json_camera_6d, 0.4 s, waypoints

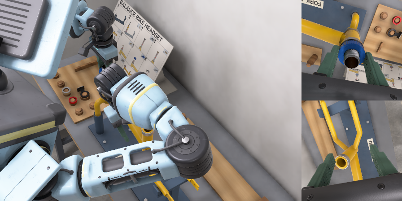R -42 91 1208, 30 70 65, -86 50 -14, 65. L -159 -107 1415, -1 69 72, -57 -60 56, 46. Base. Camera 1276, 2 -69 -73
{"right": {"position": [-0.042, 0.091, 1.208], "rotation": [0.422, 0.516, -0.746, -0.855, 0.500, -0.138], "gripper": 0.065}, "left": {"position": [-0.159, -0.107, 1.415], "rotation": [-0.823, 0.404, -0.400, -0.568, -0.601, 0.561], "gripper": 0.046}, "base": [0.000, 0.000, 0.000]}

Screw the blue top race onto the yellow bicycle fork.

{"right": {"position": [-0.042, 0.091, 1.208], "rotation": [0.422, 0.516, -0.746, -0.855, 0.500, -0.138], "gripper": 0.065}, "left": {"position": [-0.158, -0.107, 1.416], "rotation": [-0.994, -0.089, 0.066, 0.110, -0.724, 0.681], "gripper": 0.036}, "base": [0.000, 0.000, 0.000]}
